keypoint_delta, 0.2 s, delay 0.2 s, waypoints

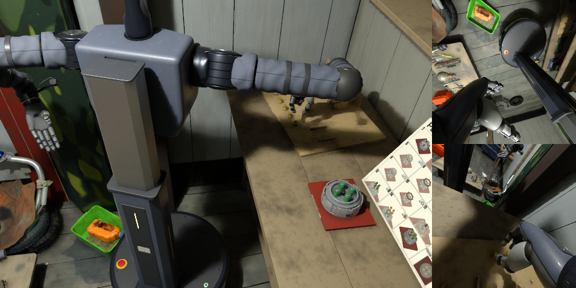R 312 902 1140, 0 100 0, -97 0 24, 11, tips 15 29 124, 15 65 126, 6 44 74, -10 40 66, -21 39 59. L -581 886 993, 59 9 -80, 10 -99 -4, 96, tips 15 12 123, 21 -106 124, 4 -106 125, -13 -107 122, -28 -104 102. Base. Camera 1798, 0 69 73, 100 1 0

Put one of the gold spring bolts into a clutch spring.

R496513513505500501495500499t500500500i500501500m500500499r500500499l500500500 L500500500 B500500501
